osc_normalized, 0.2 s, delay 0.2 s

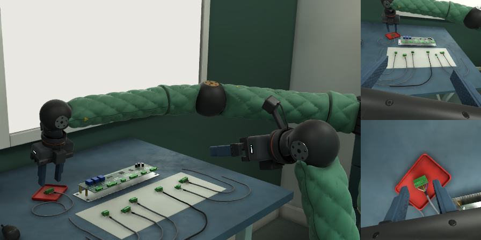R 1113 -174 50, 14 -19 -97, -80 -60 0, 42. L 677 226 271, 41 -85 -33, -91 -41 -7, 110. Camera 966 1158 606, -17 -95 -27, -99 16 3

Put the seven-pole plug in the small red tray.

[-0.046, 0.057, 0.157, -0.101, -0.075, 0.014, 0.23, -0.003, 0.001, 0.001, 0.000, 0.000, 0.000, -1.00]
